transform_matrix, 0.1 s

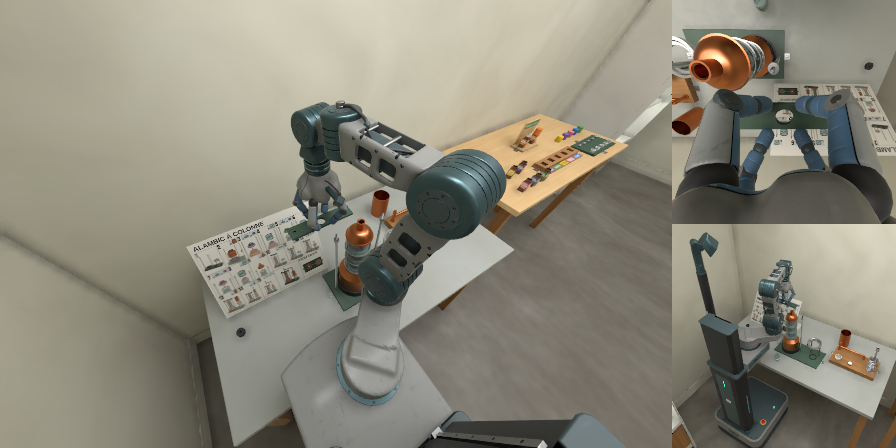R 406 -64 377, 0 1 -100, 71 71 0, 48, tips 0 -34 157, 34 0 157, 0 34 157, -34 0 157. Base. Camera 7 122 838, 57 -34 -75, -51 -86 0
matrix: -0.709 0.706 -0.002 0.406 0.706 0.709 0.006 -0.064 0.006 0.003 -1.000 0.377; gripper: 0.048; thumb: 0.000 -0.034 0.157; index: 0.034 0.000 0.157; middle: 0.000 0.034 0.157; ring: -0.034 0.000 0.157
base: 0.000 0.000 0.000

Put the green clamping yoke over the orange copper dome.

matrix: -0.705 0.709 -0.003 0.390 0.709 0.705 0.000 -0.106 0.002 -0.002 -1.000 0.401; gripper: 0.033; thumb: 0.000 -0.008 0.145; index: -0.004 0.000 0.136; middle: 0.000 -0.004 0.136; ring: 0.004 0.000 0.137
